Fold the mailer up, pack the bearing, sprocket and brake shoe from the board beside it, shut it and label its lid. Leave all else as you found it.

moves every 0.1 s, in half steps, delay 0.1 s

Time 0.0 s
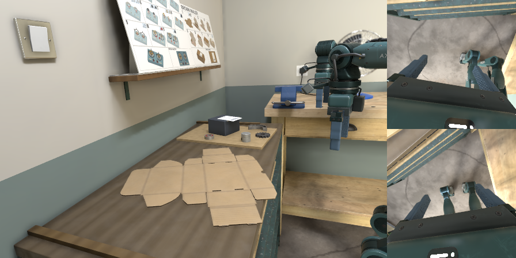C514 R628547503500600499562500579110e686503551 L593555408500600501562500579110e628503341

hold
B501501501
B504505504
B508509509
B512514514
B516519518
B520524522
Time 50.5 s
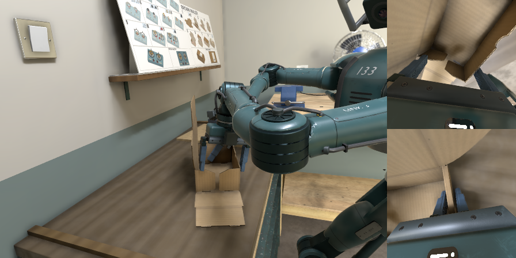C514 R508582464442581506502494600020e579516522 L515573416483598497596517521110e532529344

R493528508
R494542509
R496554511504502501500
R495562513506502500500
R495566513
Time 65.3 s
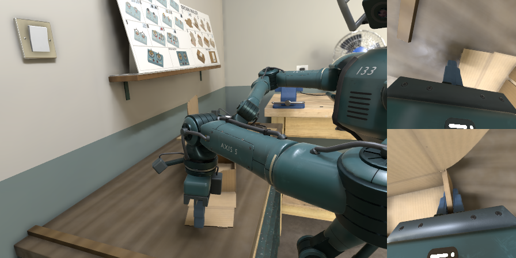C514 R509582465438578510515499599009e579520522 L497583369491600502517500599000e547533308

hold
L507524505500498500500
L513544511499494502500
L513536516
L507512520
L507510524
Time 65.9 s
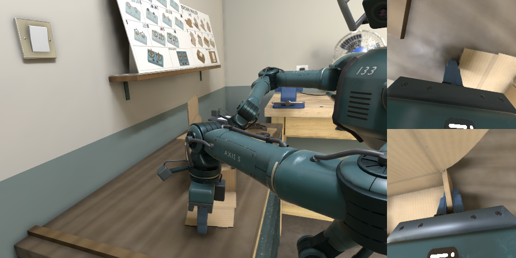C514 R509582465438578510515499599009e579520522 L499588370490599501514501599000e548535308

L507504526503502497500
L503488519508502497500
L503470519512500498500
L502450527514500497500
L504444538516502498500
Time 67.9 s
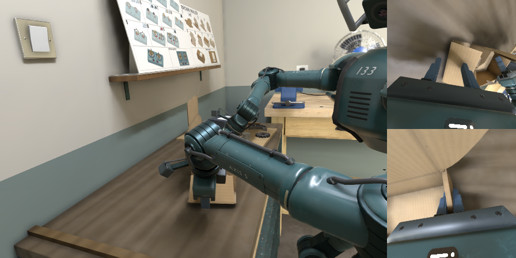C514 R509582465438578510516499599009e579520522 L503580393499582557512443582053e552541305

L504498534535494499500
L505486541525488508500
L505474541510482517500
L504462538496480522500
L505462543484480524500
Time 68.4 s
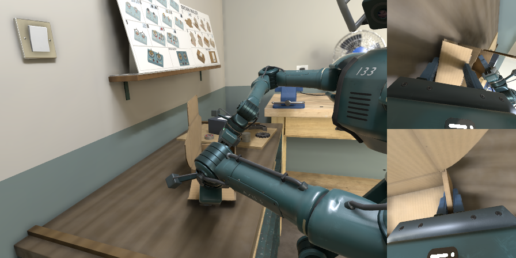C514 R509582465438578510516499599009e579519522 L504578401490566574509426567059e556545302

L499468545478480523500
L500476549477480525500
L499486551478482528500
L496492543483484528500
L494494526489488517500
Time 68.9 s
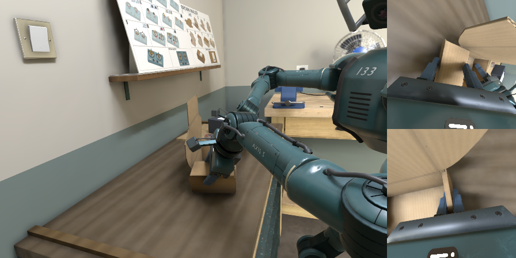C514 R509582465438578510516499599009e579519522 L504571412463573558512442581059e548542310

L494496510
hold
hold
hold
hold
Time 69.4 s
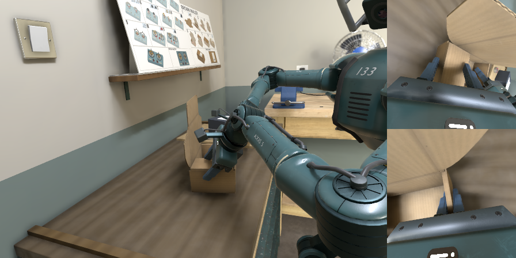C514 R509582465438578511517499599009e579519522 L504570415455573552511447584059e545543315

hold
hold
hold
L497504503492502503472
L493506506484502507500
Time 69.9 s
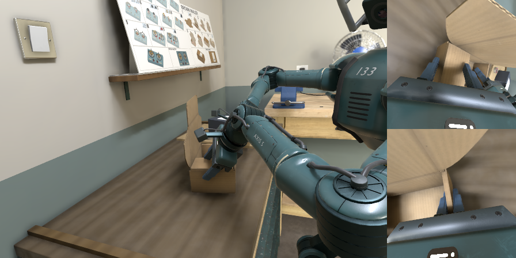C514 R509582465438578511516499599009e579519522 L504570415455572552511447584059e545543314

L493512506474502507500
L493516506467502506500
L491524505463502507500
L491534507461502506500
L488548508462500504497e474492559
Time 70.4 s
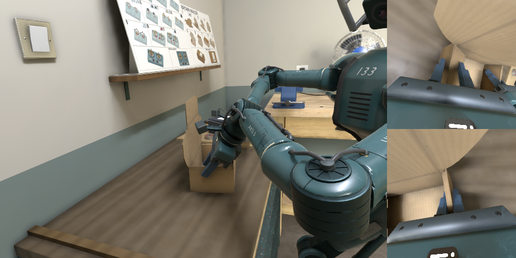C514 R509582465438578512518499598009e579519522 L503572416451580535515469594032e540541323

L484552507464500505500
L490544504471502503500
L494528504
hold
hold
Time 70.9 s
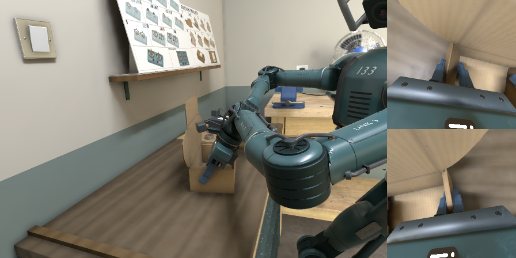C514 R509582465438578512518499598009e579519522 L501579416447584512516497599030e535539335

R497502501500500500500 L497502501500500500500
hold
hold
hold
hold
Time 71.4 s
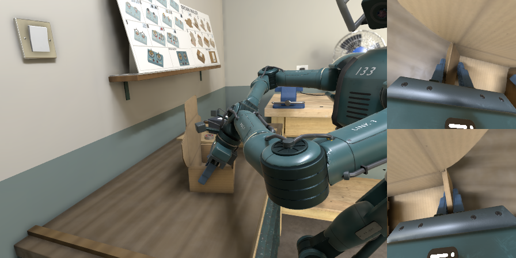C514 R508582465438578512518499598009e579519522 L500579416447584512516497599030e535539335

R504510500503498499500 L501510498496500500500
R507518499503496499500 L499518497493500501500
R507520499 L499518497494500500500
hold
hold
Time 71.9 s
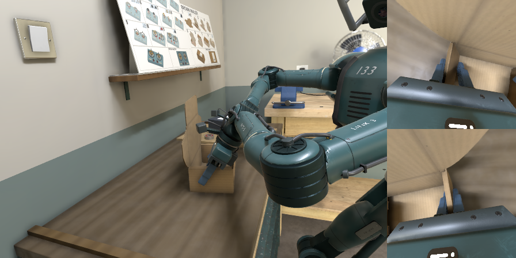C514 R508582465438578512518499598009e579519522 L500580416446584509516499599029e535539336

hold
L498512488498500499471
L497510481
L497510481
hold
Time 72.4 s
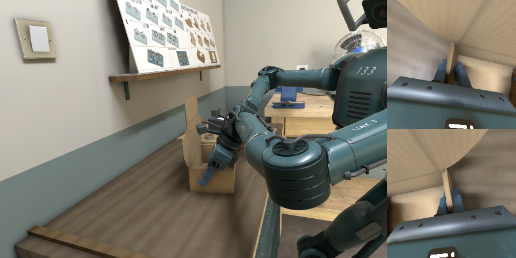C514 R509582465438578511517499598009e579519522 L501581415446584510517499599023e535539335

hold
hold
hold
hold
hold
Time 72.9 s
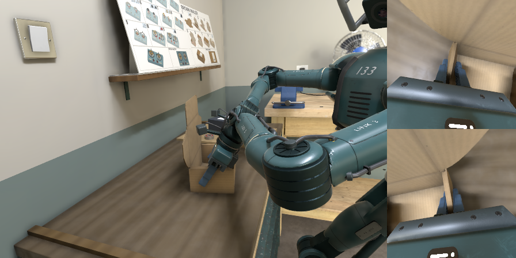C514 R509582465438578512517499598009e579519522 L500581415446584510517499599019e535539335

hold
hold
hold
hold
L496506494
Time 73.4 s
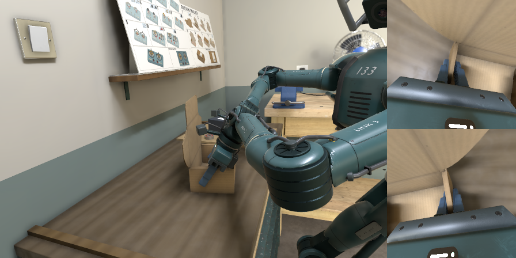C514 R509582465438578512517499598009e579519522 L500581414446584510517500599015e536539334

hold
hold
hold
hold
hold
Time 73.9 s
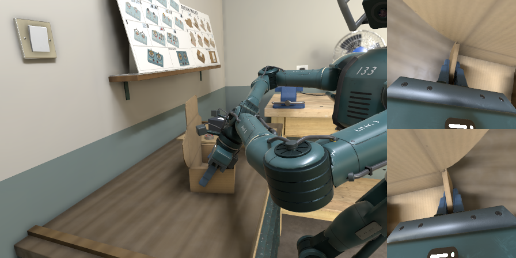C514 R509582465438578512517499598009e579519522 L500581414446584510517500599012e536539334

hold
hold
hold
hold
hold
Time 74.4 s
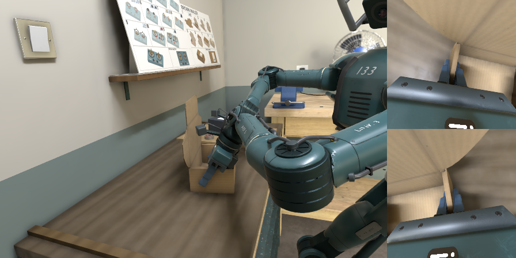C514 R509582465438578512517499598009e579519522 L500581414446584509517500599010e536539334

hold
hold
hold
hold
hold
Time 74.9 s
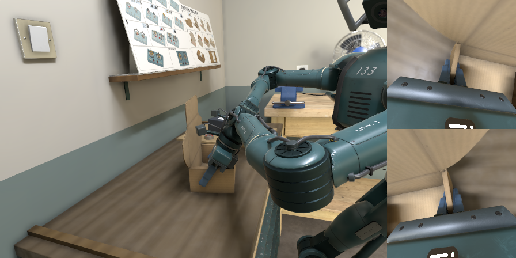C514 R509582465438578512517499598009e579519522 L500581414446584509517500599009e536539334

hold
hold
L496522499498498499507
L494538498497498501500
L493554497497498503500
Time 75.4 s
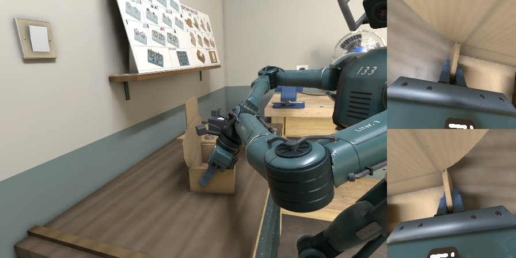C514 R509582465438578512517499598009e579519522 L500581414446584509517500599010e536539334

L493562495497500507500
L493554495499498519500
R504520500 L493552495502500529500
L495552496502500527500
R496504500500500500500 L497506501498500495500
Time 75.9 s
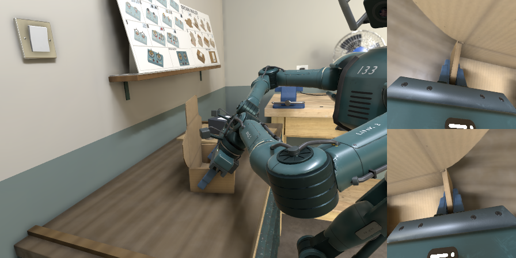C514 R509582465438578512517499598009e578519521 L499583414438578510516500599010e536541333

L496504500501500498500
hold
hold
hold
R502506501500500496540 L498504499500498506521
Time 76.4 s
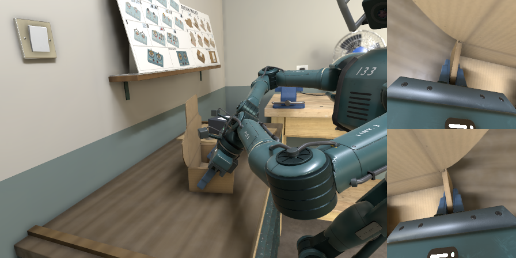C514 R508582465437577512518499598009e579519522 L499583414441580510517500599010e536542333

R502506501500500496540
R502506501500500496540
R501506498501500498540
R501506498500500500540 L502508501
R500506500500500500540
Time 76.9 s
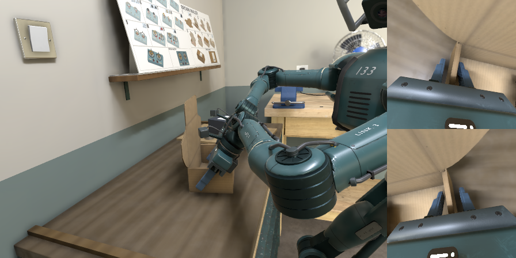C514 R508582465439578512518499598041e578519521 L498582414439579510516500599031e536541333

R500506500502500501538
hold
hold
R500504500499500502500
hold
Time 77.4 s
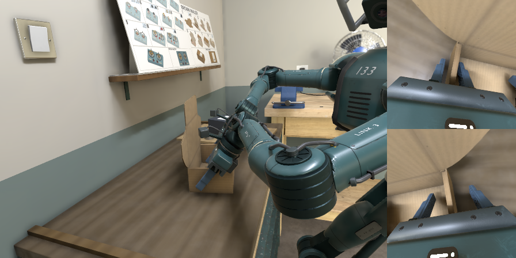C514 R508582465439578512517499598084e578519521 L498582414439579510516500599031e536541333

hold
R502496501501500498500 L503498499498500499500
R504472500500500489500 L509470499497500492500
R507446499497500480500 L511442500496500483500
R512436496494500472500 L518428498496500473500
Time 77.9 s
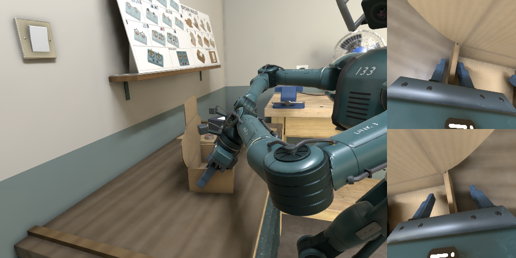C514 R509578465443582511517499598084e579517522 L500578414443582509516501599031e536540334

R518446498494502467500 L519432495494500465500e488456515
R522454504493502463500 L520434488496502466500e491456505
R531460514494500467500 L514434475498502471500
R548466536496500479500 L508436454504500478500
R564474560498502488500 L502438441509500484500
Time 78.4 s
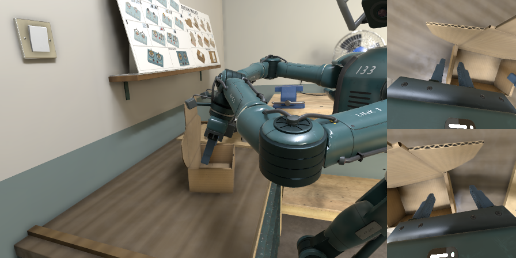C514 R515565467468595505517500599084e579508521 L504561410467594507517499598031e534530335

R570480573499504493500 L500438435511502489500
R573488576 L497438436511502489500
R573492576500502496500 L494436439509502488500
R573494576500502496500 L490432444509500488500
R572496578500504496500 L485426451509500488500
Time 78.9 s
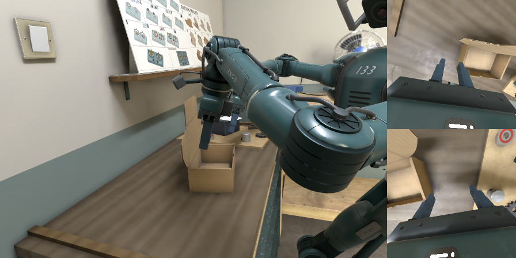C514 R534561485473596505519500598084e599508535 L503544394478596516518488598031e538525322

R572498578500504496500 L482424458510502487500
R573504576500502494500 L481422462510502487500e515434478
R572508574500502494500 L482426465509500488500e516426481
R574512574500502496500 L484438470507500492500e513446488
R573514576500502496500 L488460480507502494500e509468495
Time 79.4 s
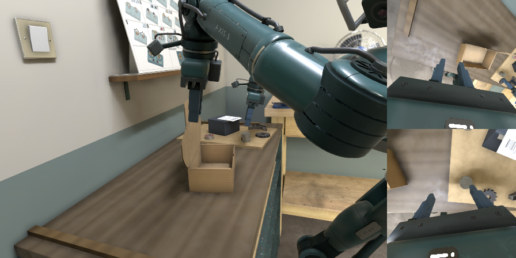C514 R553561505477597505521500598084e625514544 L499524383488596525517477596031e541512317

R572514578500504496500 L493482491
R571514576500504494500
R571514576 L500502500
R564514566500502496500
R538508539
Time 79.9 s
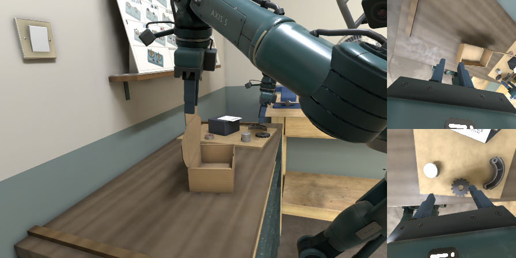C514 R571565525480598505523500597084e652522542 L498520381490596528517474595031e542508316

hold
hold
R500500500
hold
R500500500
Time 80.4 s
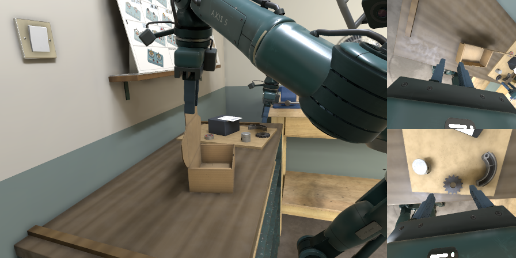C514 R575565528481598505524500597084e658524540 L498520381490596527517475595031e542508316

hold
R500498500 L500498500
R500496500
hold
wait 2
R499530502500500500507e503508497
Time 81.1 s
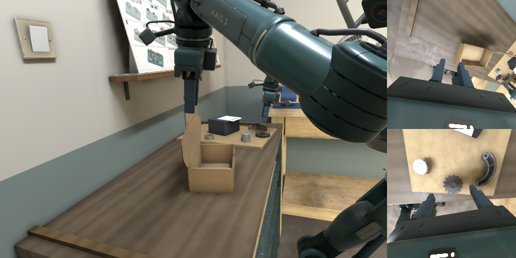C514 R575565528481598505524500597084e658524540 L498520381490596527517475595031e542508316

R499558504e505508498
R498572506e505506498
R499568504
R499556504500498500500
R497540501
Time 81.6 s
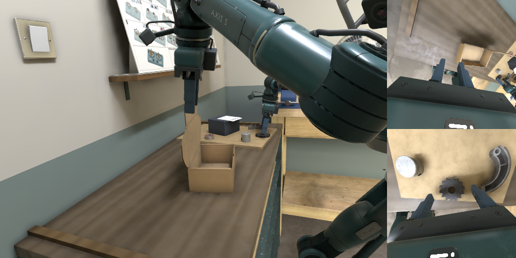C514 R574580529481598505524500597091e659525540 L498520381490596527517475595031e542508316

R498520499
hold
R500500500
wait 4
R502500501
hold
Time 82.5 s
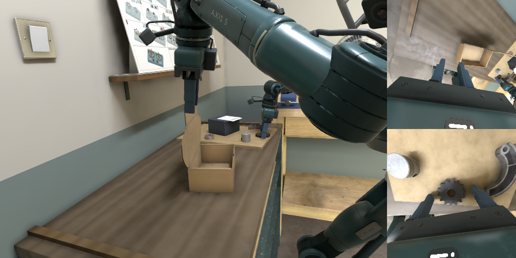C514 R574583529481598505523500597091e658524540 L498520381490596527517475595031e542508316

hold
hold
R500500500500500500465
hold
hold
hold
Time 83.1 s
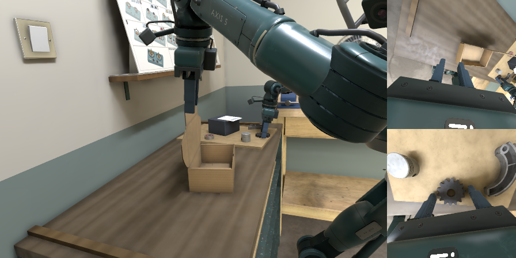C514 R574583529481598505523500597073e658524540 L498520381490596527517475595031e542508316

hold
hold
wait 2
R496480494
R492442482
R477424461
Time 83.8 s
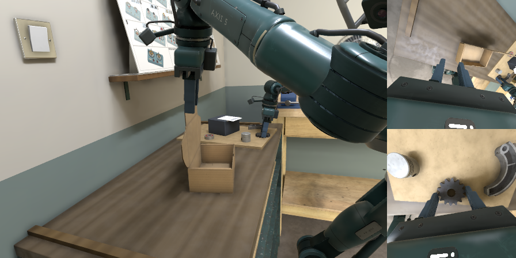C514 R574582529481598505523500597064e658524540 L498520381490596527517475595031e542508316

R458436438
R442456423500498500500
R436470417
R435480414e392464507
R436486412499498502500e389460497
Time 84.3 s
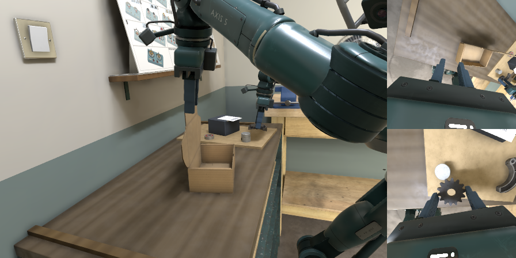C514 R563568513481598505522499597064e640519544 L498520381490596527517475595031e542508316

R436486412e389462488
R436488412500498500500
R436488412
R436488412499498502500
R434486411499496502500
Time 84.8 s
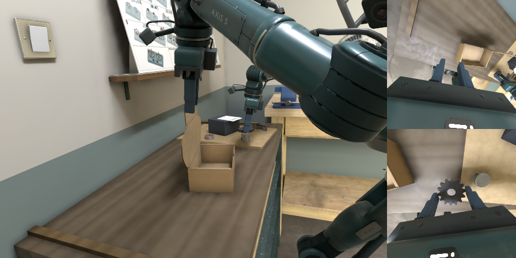C514 R546565490482598505521499598064e610510540 L498520381490596527517475595031e542508316

R435488414e402476444
R435488414e409476438
R435488414499498502500e416482434
R436488412e419488427
R436488412e425490423
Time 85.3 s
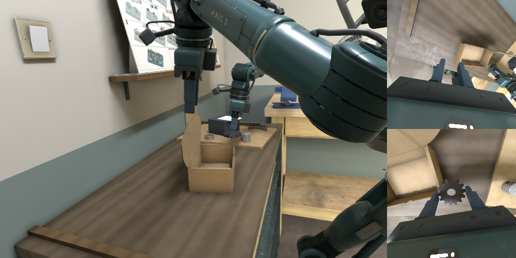C514 R529562467481598504519499598064e585505525 L498520381490596527517475595031e542508316

R436492412499498502500e430494416
R435500414e437500415
R438518417500498500500e445510416
R445538427500498500500
R461564446
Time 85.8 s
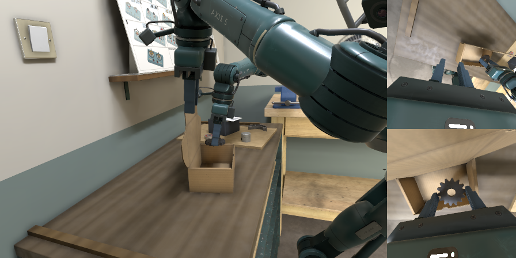C514 R512561445481598504518500598064e567504503 L498520381490596527517475595031e542508316

R481588473499498502500
R496592494
R501576503
R501552503
R502534501
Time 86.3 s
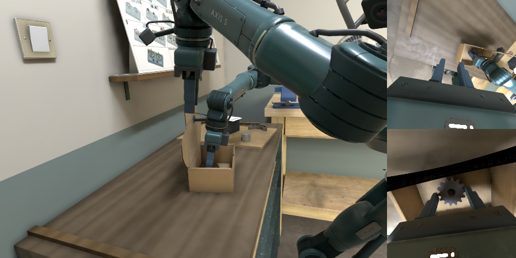C514 R507581437481598503517500599064e561514495 L498520381490596527517475595031e542508316

R500520500
R500508500
hold
hold
R502508501500500500511
hold
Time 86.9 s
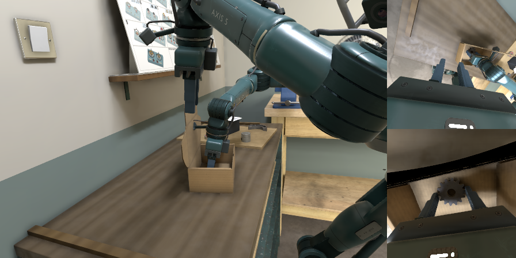C514 R507585437481598503517500599064e561517495 L498520381490596527517475595031e542508316

hold
hold
R499476502
R497432501
R499398508 L500500500
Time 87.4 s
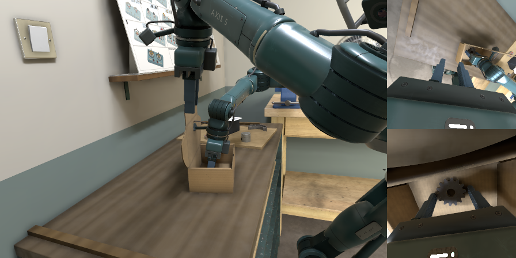C514 R507585437481598503517500599075e561516495 L498520381490596527517475595031e542508316

R506392524501502498500
R514414551500504496500
R524446581498508495500
R533474601499510493500
R534486608499510493500e554492580
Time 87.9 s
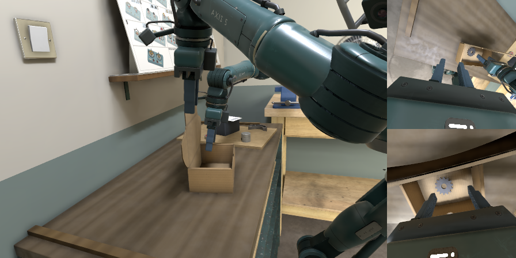C514 R510563447483598503520500598075e567506504 L498520381490596528517474595031e542508316

R534492608499508493500e558494575
R534494608499508493500
R527496610499510493500
R517500610499510491500
R505506612499510491500
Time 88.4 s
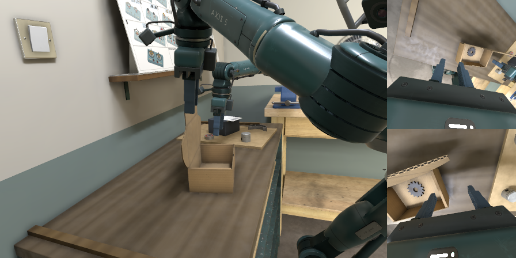C514 R519560475488599502528501596075e582506523 L498520381490596527517474595031e542508316

R494512612499510491500
R486514611499510493500
R482514609499510493500
R482514611499508493500
R482516611500508494500e500504500
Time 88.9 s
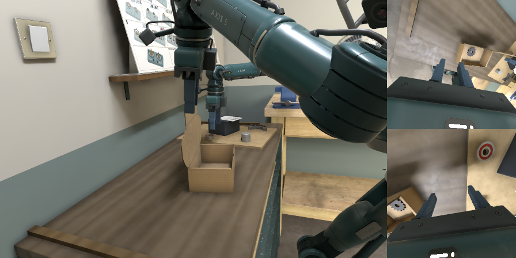C514 R517562504496600501536501593075e590510530 L498520381490596527517475595031e542508316

R482516609500510494500
R481512608500510494500
R485510587500508496500
R494506543
hold
